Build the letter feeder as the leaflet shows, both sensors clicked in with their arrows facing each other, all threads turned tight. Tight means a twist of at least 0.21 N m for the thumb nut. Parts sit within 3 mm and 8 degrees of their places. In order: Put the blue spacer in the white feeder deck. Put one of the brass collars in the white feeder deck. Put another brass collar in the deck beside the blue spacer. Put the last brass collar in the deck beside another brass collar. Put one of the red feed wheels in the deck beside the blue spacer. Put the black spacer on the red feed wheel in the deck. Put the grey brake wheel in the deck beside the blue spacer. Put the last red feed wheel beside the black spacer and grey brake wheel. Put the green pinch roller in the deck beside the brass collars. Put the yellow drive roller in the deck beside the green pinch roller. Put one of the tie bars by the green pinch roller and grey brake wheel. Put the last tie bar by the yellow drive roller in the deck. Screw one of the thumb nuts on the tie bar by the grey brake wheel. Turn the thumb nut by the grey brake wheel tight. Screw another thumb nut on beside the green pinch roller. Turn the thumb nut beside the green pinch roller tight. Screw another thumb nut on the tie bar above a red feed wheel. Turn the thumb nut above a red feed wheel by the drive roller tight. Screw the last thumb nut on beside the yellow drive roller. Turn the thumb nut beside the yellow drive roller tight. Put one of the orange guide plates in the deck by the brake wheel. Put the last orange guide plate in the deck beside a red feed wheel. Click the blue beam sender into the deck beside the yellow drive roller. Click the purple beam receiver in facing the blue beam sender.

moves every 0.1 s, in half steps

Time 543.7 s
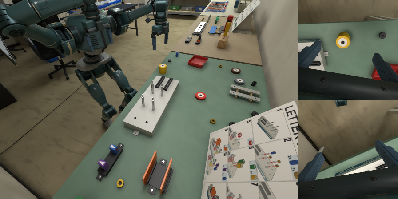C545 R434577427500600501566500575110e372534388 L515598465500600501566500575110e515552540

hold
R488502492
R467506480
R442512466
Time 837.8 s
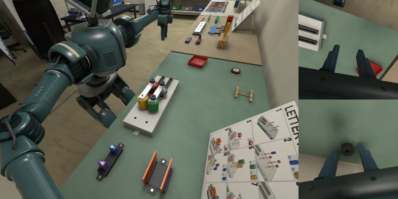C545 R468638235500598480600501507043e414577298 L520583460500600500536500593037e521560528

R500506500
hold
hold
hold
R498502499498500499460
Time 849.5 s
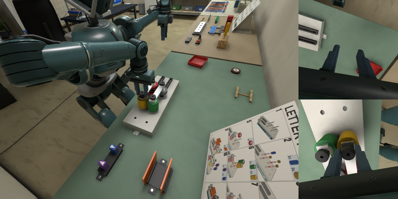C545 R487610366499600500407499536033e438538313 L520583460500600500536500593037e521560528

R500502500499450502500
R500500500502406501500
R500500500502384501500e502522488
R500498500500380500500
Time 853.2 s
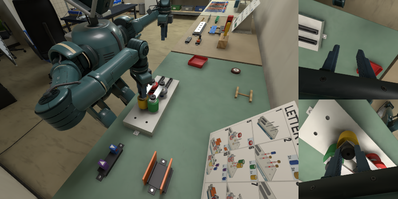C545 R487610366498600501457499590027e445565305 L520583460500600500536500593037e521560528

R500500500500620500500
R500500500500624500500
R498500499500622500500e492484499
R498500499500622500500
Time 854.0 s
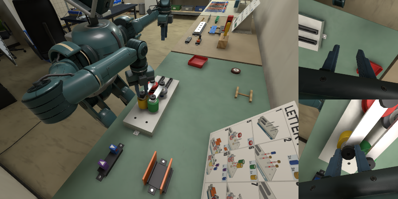C545 R487610366500600501597499524027e442558306 L520583460500600500536500593037e521560528

R498500499500622500500
R498500499500622500500
R498500499500622500500e498482506
R498500499500622500500
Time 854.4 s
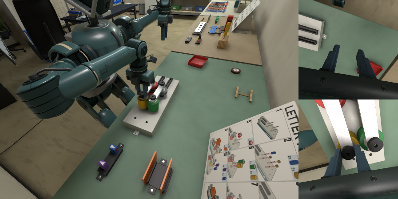C545 R487610366501600500580500440027e441554307 L520583460500600500536500593037e521560528

R498500499500622500500e496478505
R498500499500622500500
R498500499500622500500e496478507
R498500499502622501500
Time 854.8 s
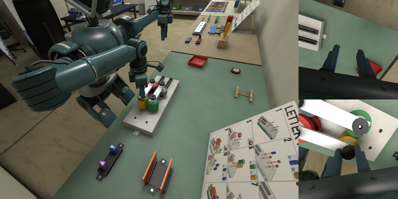C545 R487610366501600500504500400027e441549308 L520584460500600500536500593037e521560528

R498500499502622501500e495476509
R498500499500622500500
R498500499500624500500
R498500499500624500500
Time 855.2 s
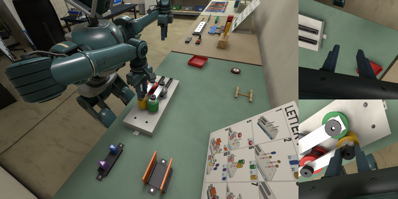C545 R487610366500600499426500433027e440545309 L520583460500600500536500593037e521560528

R498500499500622500500e496474511
R498500499502622501500
R498500499500624500500
R499500497500598500500
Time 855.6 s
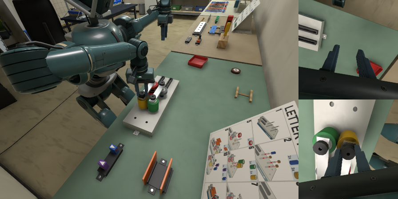C545 R487610366499600500400499504027e439540312 L520583460500600500536500593037e521560528

R501500498500548500500
hold
hold
R501500498500500500500
R499500497500500500510
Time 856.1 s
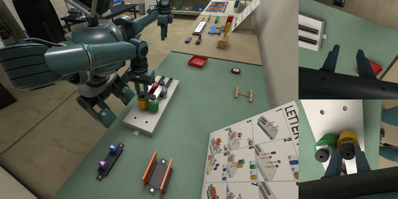C545 R487610366499600500407499537027e439539312 L520583460500600500536500593037e521560528

R501500498500500500508
R500500500
hold
R499500502500472500500e500500500
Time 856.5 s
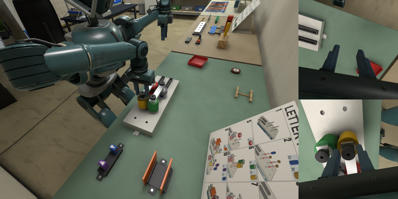C545 R487610366499600500407499537035e439539312 L520583460500600500536500593037e521560528

R500500500500426500500
R500500500500392500500
R498500499500380500500
R498498499502378501500e503522491
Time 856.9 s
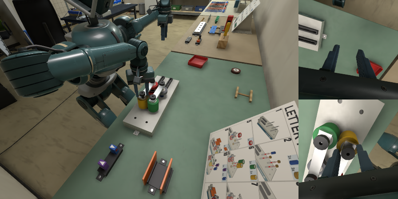C545 R487610366499600500404499471035e439543310 L520583460500600500536500593037e521560528

R501498498502378501500
R500500500500376500500
R500500500500378500500
R500500500500378500500e504518495
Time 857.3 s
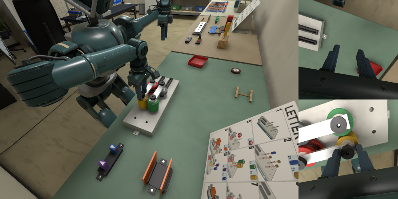C545 R487610366499600500462500408035e440548308 L520583460500600500536500593037e521560528

R500500500500378500500
R500500500500380500500
R500500500502378501500e504518495
R500500500502378501500
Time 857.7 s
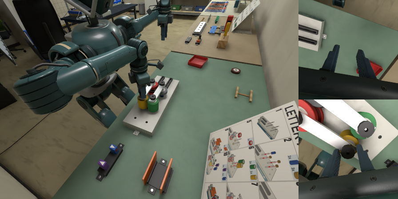C545 R487610366499600500547501412035e441552307 L520583460500600500536500593037e521560528

R500500500500376500500
R500500500500376500500
R500500500500378500500e503516497
R502500501502380501500
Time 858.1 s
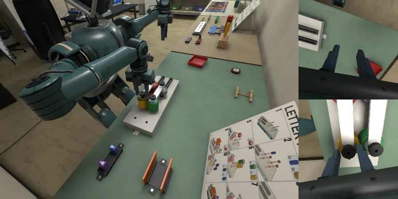C545 R487610366499600500598501481035e442556306 L520583460500600500536500593037e521560528

R500500500502378501500
R500500500500378500500e505516497
R500502500500376500500
R499500502500378500500
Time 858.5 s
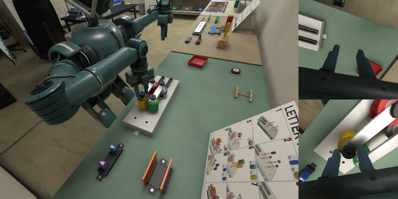C545 R487610366499600500576501565035e443560306 L520583460500600500536500593037e521560528

R500500500502378501500e503512499
R500500500500378500500
R500500500500378500500
R499500502500378500500
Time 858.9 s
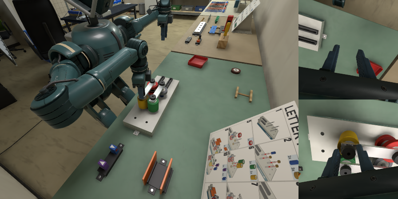C545 R487610366499600500499500600035e444563305 L520583460500600500536500593037e521560528

R500500500502378501500e503514499
R500502500502404501500
R500500500500452500500
R500500500
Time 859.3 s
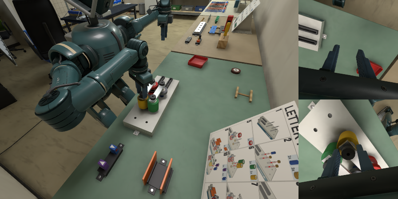C545 R487610366499600501438499578035e445565305 L520583460500600500536500593037e521560528

hold
R500500500500500500500
hold
hold
R500500500500500500485
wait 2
